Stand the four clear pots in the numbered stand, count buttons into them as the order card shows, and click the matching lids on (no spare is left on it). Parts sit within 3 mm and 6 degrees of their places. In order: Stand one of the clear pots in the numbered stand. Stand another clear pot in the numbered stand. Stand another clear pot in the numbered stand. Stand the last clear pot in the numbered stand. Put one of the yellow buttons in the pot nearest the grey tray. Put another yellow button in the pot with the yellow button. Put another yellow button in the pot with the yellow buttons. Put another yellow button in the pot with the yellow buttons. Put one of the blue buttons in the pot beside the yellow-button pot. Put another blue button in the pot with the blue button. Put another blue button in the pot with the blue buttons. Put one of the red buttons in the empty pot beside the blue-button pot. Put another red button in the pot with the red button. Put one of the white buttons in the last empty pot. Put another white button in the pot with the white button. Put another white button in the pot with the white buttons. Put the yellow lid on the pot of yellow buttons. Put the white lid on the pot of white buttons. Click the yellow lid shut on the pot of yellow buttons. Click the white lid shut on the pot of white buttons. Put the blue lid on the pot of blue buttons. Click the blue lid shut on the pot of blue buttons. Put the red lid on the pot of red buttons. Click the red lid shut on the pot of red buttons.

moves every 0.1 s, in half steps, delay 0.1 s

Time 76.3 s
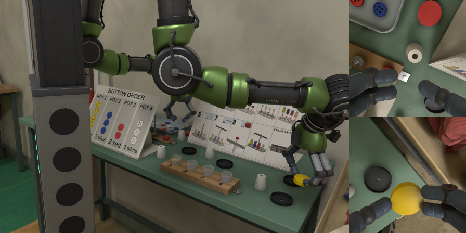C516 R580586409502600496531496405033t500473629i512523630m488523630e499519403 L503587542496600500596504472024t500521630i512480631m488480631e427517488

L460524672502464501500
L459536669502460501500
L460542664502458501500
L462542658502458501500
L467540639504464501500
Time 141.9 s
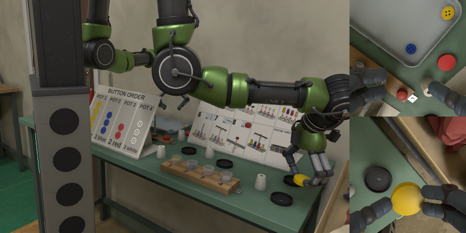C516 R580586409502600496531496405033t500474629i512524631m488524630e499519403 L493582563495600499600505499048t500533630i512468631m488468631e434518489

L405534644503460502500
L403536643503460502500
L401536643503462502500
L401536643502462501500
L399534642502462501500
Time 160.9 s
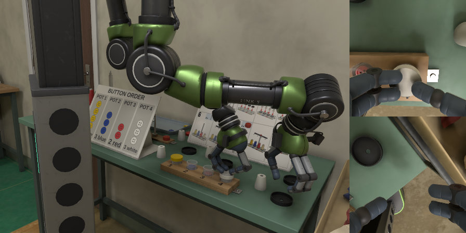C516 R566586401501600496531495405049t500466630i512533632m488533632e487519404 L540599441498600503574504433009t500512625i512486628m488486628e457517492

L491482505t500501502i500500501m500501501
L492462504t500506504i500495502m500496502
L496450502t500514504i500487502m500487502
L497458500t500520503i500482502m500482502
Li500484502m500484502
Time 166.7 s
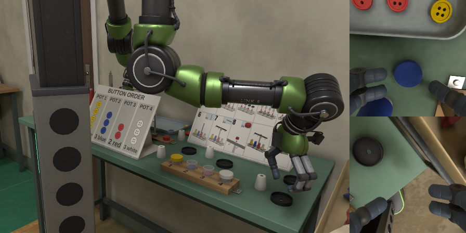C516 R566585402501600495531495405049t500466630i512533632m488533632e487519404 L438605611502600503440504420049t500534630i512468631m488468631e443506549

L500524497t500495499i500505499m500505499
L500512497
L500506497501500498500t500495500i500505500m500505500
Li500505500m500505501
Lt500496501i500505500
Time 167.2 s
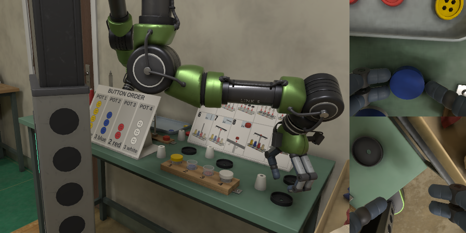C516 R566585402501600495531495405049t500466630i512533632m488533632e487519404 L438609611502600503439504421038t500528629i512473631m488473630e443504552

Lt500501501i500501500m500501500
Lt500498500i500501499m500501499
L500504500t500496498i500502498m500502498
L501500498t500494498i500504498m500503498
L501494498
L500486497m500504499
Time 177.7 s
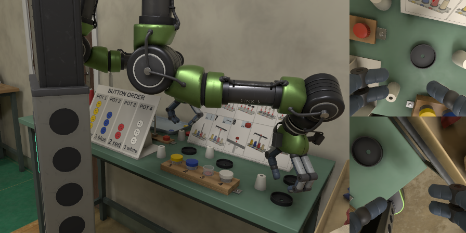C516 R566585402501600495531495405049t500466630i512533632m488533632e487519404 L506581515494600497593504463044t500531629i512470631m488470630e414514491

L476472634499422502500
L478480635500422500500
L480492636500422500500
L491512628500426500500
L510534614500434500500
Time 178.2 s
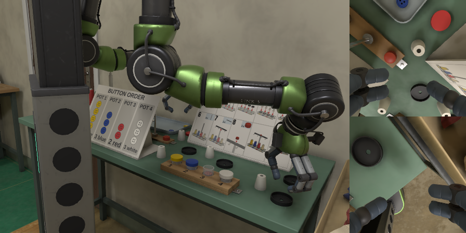C516 R566585402501600495531495405049t500466630i512533632m488533632e487519404 L503578539497600493599504511044t500531629i512470631m488470630e423516485

L534558590502444501500
L557578567502452501500
L570584547502462501500
L571578530501472498500
L556556516501482498500
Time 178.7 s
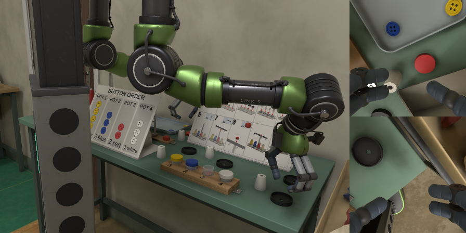C516 R566585402501600495531495405049t500466630i512533632m488533632e487519404 L514593553498600491590505543044t500531629i512470631m488470630e434519496

L532532507
hold
hold
hold
hold
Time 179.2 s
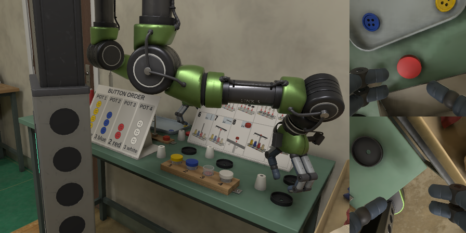C516 R566585402501600495531495405049t500466630i512533632m488533632e487519404 L518597554499600492588505547044t500531629i512470631m488470630e437519498

L501518498
L502536497
L502552497
L501556498
L498550499
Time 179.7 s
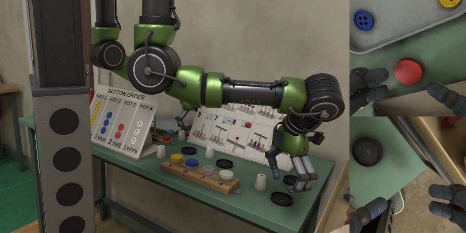C516 R566585402501600495531495405049t500466630i512533632m488533632e487519404 L518604554499600492588505547044t500531629i512470631m488470630e439519500

L497542498t500496500i500504500m500504500
L498526499t500495500i500505500m500505500
L498514499i500505500
Lt500496500i500505499m500505500
Lt500500501i500501499m500501500
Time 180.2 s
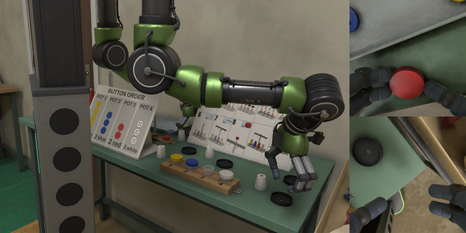C516 R566585401501600495531495405049t500466630i512533632m488533632e487519404 L519609554500600492588504547035t500527629i512474631m488475631e441519501

Lt500498499i500502499m500501499
L494506498t500496499i500503499m500503499
L494502498t500495499i500504499
L494498498t500495499m500504499
L494490498
L494480498t500495499i500504499
L496458499m500504499
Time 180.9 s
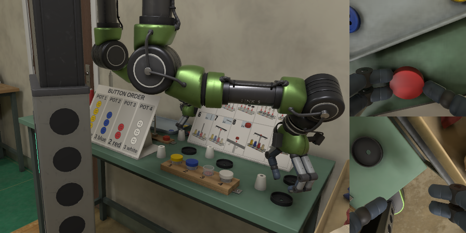C516 R566585402501600495531495405049t500466630i512533632m488533632e487519404 L518608554499600492588504547034t500526628i512475630m488475630e440519501

L491436498500502500500
L471414492500508500500
L445400485498514499500
L426394468498526499500
L420396450498536499500
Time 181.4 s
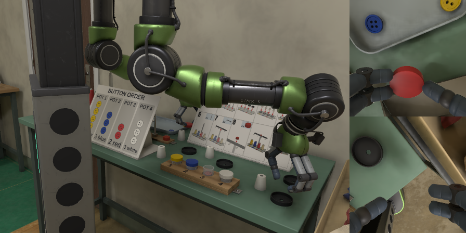C516 R566585402501600495531495405049t500466630i512533632m488533632e487519404 L513593553499600492591504542034t500526629i512475630m488475630e432518493

L438414421500548500500
L466434394500560500500
L498464369500570500500
L521492354499576502500
L536514343499580502500
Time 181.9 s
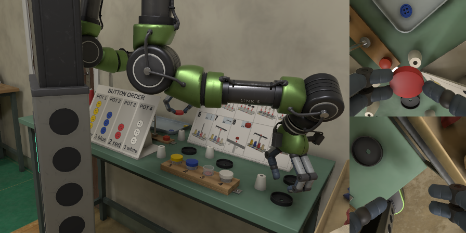C516 R566585402501600495531495405049t500466630i512533632m488533632e487519404 L505579534497600493600504506034t500526629i512475630m488475630e419515486

L542530340497582500500
L544534336497582500500
L544534336497582500500
L542532332497582500500
L544532331497582500500
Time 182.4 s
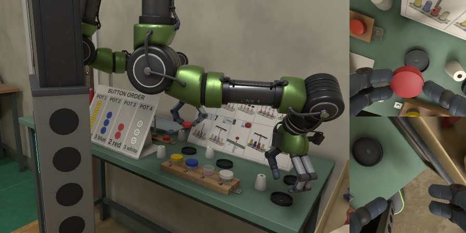C516 R566585402501600495531495405049t500466630i512533632m488533632e487519404 L514585502492600497587505451034t500526629i512475630m488475630e420516499

L543532328497582500500
L542532327497582500500
L538530332497580498500
L536526340497574498500
L529522363496560499500
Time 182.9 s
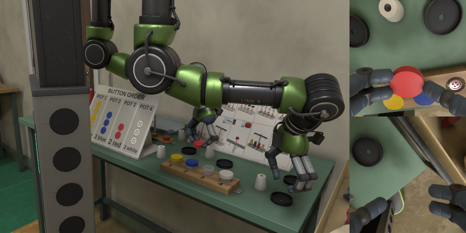C516 R566585402501600495531495405049t500466630i512533632m488533632e487519404 L523591468491600502547506412034t500526629i512475630m488475630e439519502

L524516389497546500500
L513510429497530500500
hold
hold
L498500496
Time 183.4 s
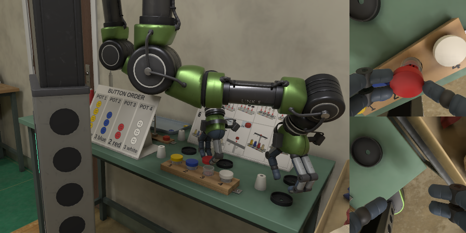C516 R566586401501600495531495405049t500466630i512533632m488533632e487519404 L527594451492600503522505403034t500526629i512475630m488475630e449519498

hold
hold
L500510500496500505500
L500520500494500511500
L500524500
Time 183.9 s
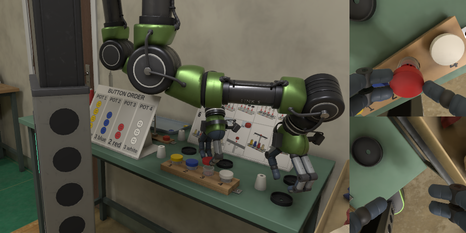C516 R566585402501600495531495405049t500466630i512533632m488533632e487519404 L527595450491600502522504402034t500526629i512475630m488475630e451518497

L497522500
L497518500
L497514500
L497512500
L497508500i500503499m500503499
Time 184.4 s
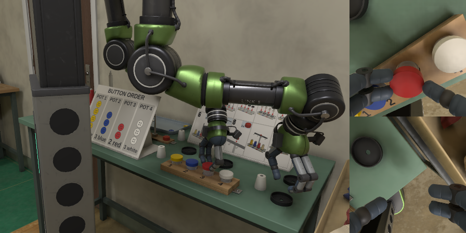C516 R566585401501600495531495405049t500466630i512533632m488533632e487519404 L527599450487599500522503402034t500526629i512475630m488475630e453518497

L497506500t500499500i500501500m500501500
L497504500t500501500i500499500m500499500
Lt500502500i500498500m500498500
Lt500503500i500497500m500497500
Lt500503500i500497500m500497500
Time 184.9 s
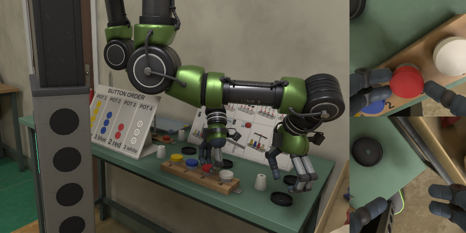C516 R566585401501600495531495405049t500466630i512533632m488533632e487519404 L527600450487599500522503402041t500530629i512471631m488472631e453518497

hold
Li500498500m500498500
Lt500501500
Lm500499500
hold
L499492502502500494500
L496478502506500479500
L496470502508500476500t500492500i500509500m500508500
L496474502506500479500t500488500i500512500m500512500
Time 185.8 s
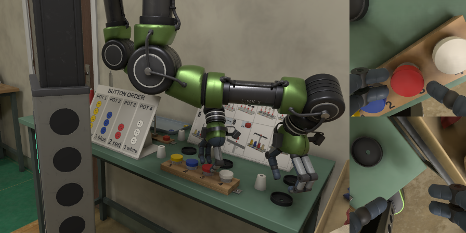C516 R567586401501600495531495405049t500466630i512533632m488533632e487519404 L527598451495600503522504402041t500530629i512471631m488472631e449519498

L497484500503500490500t500488500i500512500m500512500
Lt500499499i500501499m500501499
L499500502t500497499i500503499m500503499
L499504502t500499500i500501500m500501500
L497506500t500496500i500504500m500503500
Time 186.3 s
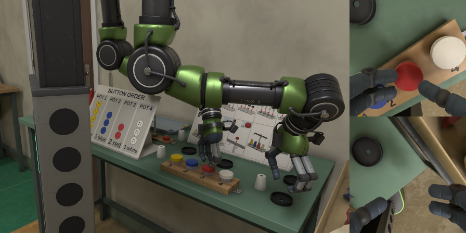C516 R566586402501600495531495405049t500466630i512533632m488533632e487519404 L527597451499600504522504403021t500520628i512481630m488481630e447519499

L497508500t500496499i500504499m500504499
L497510500t500498501i500502500m500502500
L497516500t500499500i500501500
L497518500t500501501i500499501m500499501
L497522500t500501501i500500501m500500501
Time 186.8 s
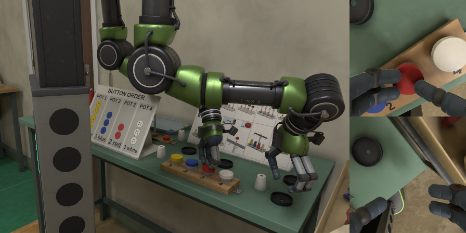C516 R566585401501600495531495405049t500466630i512533632m488533632e487519404 L527599450499600504522504403014t500516628i512484630m488484630e447519499

L496524502
Lt500503503
L495522503
L496522505t500501502i500502500m500501500
L496512505t500499500i500503499m500503499
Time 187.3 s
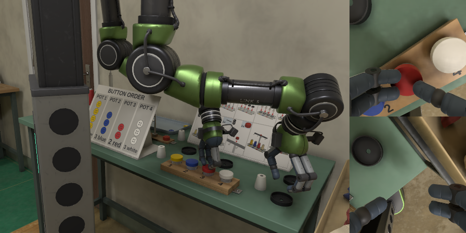C516 R566585402501600495531495405049t500466630i512533632m488533632e487519404 L527599450500600504522504403014t500515626i512484630m488484630e448519498

L496496505t500498500i500504499
L495476503t500500501i500501500m500501500
L495456503t500508503i500493501m500493501
L496452502t500517504i500484502m500485502
Lt500519503i500482502m500483502
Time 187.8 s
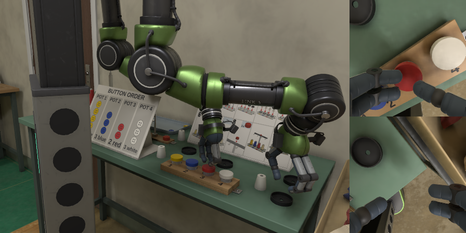C516 R567586402501600495531495405049t500466630i512533632m488533632e487519404 L527594451499600504522504403023t500520628i512480630m488480630e446519499

L497484500i500487501
hold
hold
hold
L501492524500486500500
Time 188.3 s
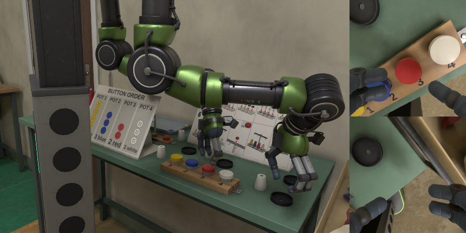C516 R566585401501600495531495405049t500466630i512533632m488533632e487519404 L527592451499600504522504403048t500534630i512468631m488468631e446519499

L505484549500470500500
L507476579500454500500
L510470594500444500500
L510470594500444500500
L509474583501452498500
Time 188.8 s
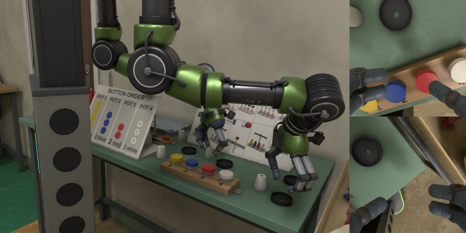C516 R566585402501600495531495405049t500466630i512533632m488533632e487519404 L529588465498600503549504413049t500534630i512468631m488468631e439519502

L505482555501468498500
hold
hold
hold
hold
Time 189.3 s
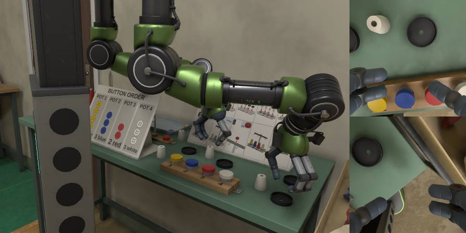C516 R566585402501600495531495405049t500466630i512533632m488533632e487519404 L530586472498600503561504421049t500534630i512468631m488468631e437519502

L497500500
hold
hold
hold
hold
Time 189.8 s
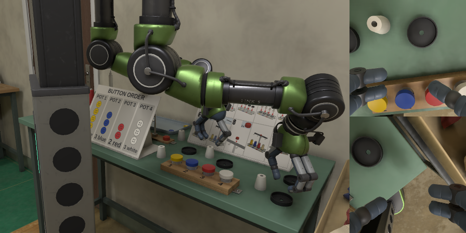C516 R566585402501600495531495405049t500466630i512533632m488533632e487519404 L530586472498600503561504421049t500534630i512468631m488468631e437519502

hold
hold
hold
hold
hold
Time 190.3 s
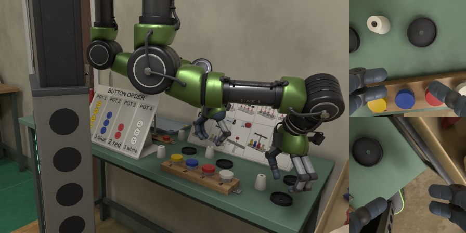C516 R566585402501600495531495405049t500466630i512533632m488533632e487519404 L530586472498600503561504421049t500534630i512468631m488468631e437519502

done
